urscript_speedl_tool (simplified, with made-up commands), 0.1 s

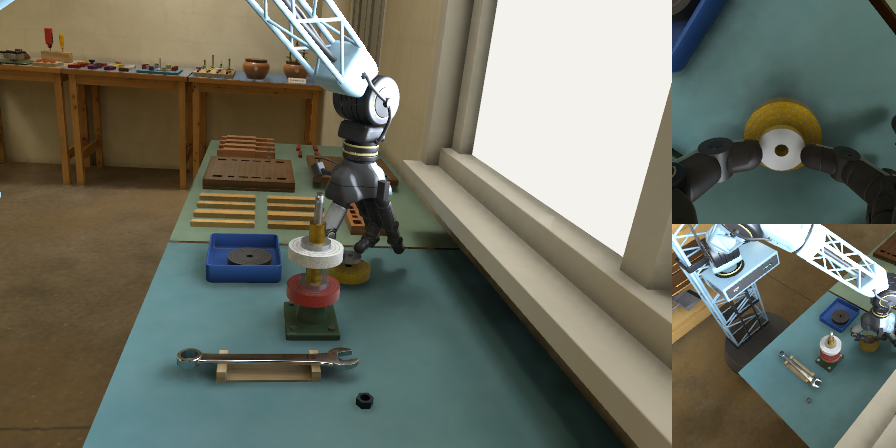R 57 393 924, -1 100 0, 69 0 73, 32, tips 0 -31 159, 30 105 171, 0 25 161, -30 105 172. Camera 441, 3 34 94, 100 -8 0

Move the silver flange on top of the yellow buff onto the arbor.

speedl(in_tool([-0.001, -0.020, -0.150, 0.00, 0.00, 0.00]), a=5)
rq_move(227)
set_thumb([0.000, 0.000, 0.000])
set_index([0.000, -0.022, 0.005])
set_middle([0.000, 0.000, 0.000])
set_ring([0.000, 0.000, 0.000])
